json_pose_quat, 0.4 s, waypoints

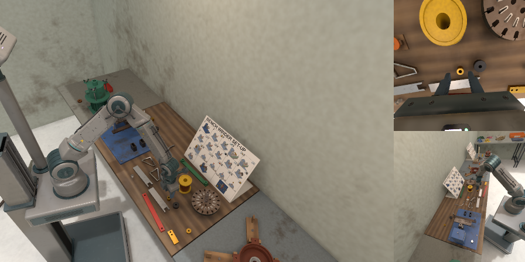R 516 -133 884, 1 2 -100, 26 -96 -1, 40. Base. Camera 311 -853 2033, 30 67 -68, 94 -33 9
{"arm": {"position": [0.516, -0.133, 0.884], "rotation": [0.007, -0.991, -0.132, -0.005], "gripper": 0.040}, "base": [0.000, 0.000, 0.000]}

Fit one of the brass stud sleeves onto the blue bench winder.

{"arm": {"position": [0.513, -0.135, 0.836], "rotation": [0.006, -0.991, -0.132, -0.001]}}
